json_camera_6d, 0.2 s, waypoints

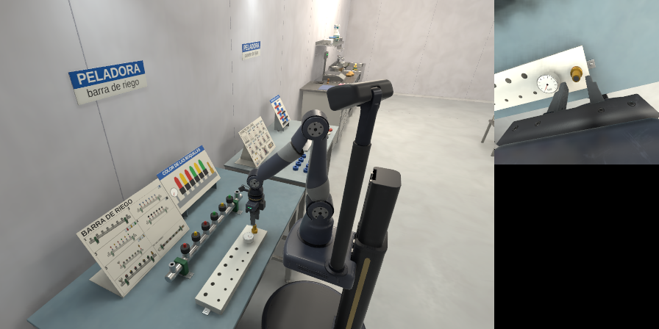R 37 259 1261, 0 88 47, 43 -42 80, 36. Base. Camera 925, -1 -88 -47
{"arm": {"position": [0.037, 0.259, 1.261], "rotation": [-0.904, -0.200, 0.378, 0.428, -0.420, 0.800], "gripper": 0.036}, "base": [0.000, 0.000, 0.000]}

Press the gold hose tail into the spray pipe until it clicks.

{"arm": {"position": [0.036, 0.263, 1.262], "rotation": [-0.903, -0.202, 0.379, 0.430, -0.421, 0.799], "gripper": 0.036}, "base": [0.000, 0.000, 0.000]}
